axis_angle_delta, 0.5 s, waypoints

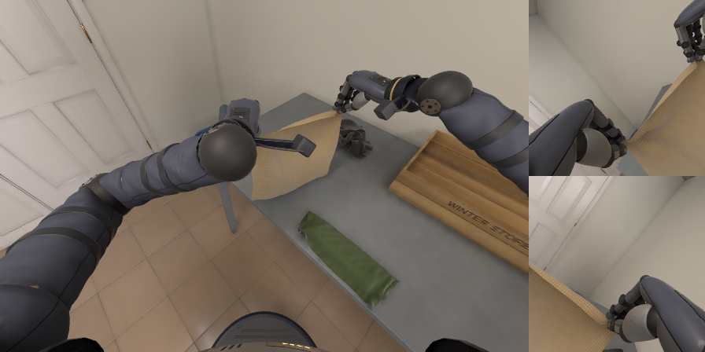R 617 -196 316, 43 26 -87, 74 44 50, 0, tips 14 38 125, 22 48 125, 3 50 126, -13 47 122, -27 49 109. L 506 28 315, 50 -1 -87, -87 1 -50, 0, tips 14 -37 125, 19 -51 126, 4 -48 126, -12 -47 122, -28 -49 110. Base. Head 0 50. Camera 127 0 614, 64 0 -77, 0 -100 0

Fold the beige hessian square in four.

right position: 0.9 0.0 0.7; rotation: -0.02 0.01 1.00 6.2; thumb: 0.4 2.5 -1.0; index: -0.3 -1.2 -0.5; middle: 0.2 -0.7 -0.4; ring: 0.0 0.0 0.0; little: 0.0 0.1 0.0
left position: -4.2 -3.0 0.8; rotation: 0.13 -0.06 0.99 2.9; thumb: 0.3 -2.4 -0.9; index: 0.1 1.3 -0.5; middle: 0.1 0.6 -0.3; ring: 0.0 0.0 0.0; little: 0.0 0.0 0.0
base: 0.0 0.0 0.0
